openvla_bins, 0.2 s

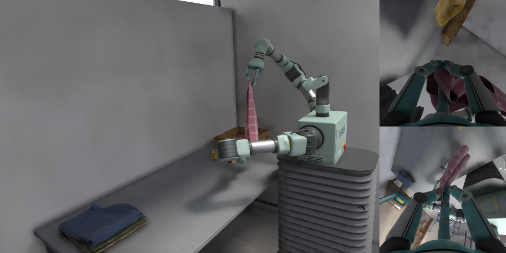R 370 -260 1653, -28 96 4, 90 28 -32, 0, tips 0 -5 147, 9 3 149, 2 5 144. L 343 160 1699, 30 3 95, -83 -48 28, 0, tips 0 8 148, 6 -4 149, -8 -4 148. Base. Camera 1492, -8 -97 -24

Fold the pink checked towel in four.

129 138 130 125 129 127 100 128 128 128 128 128 128 128 128 128 117 129 113 119 131 132 102 128 128 128 128 128 128 128 128 128 128 128 128
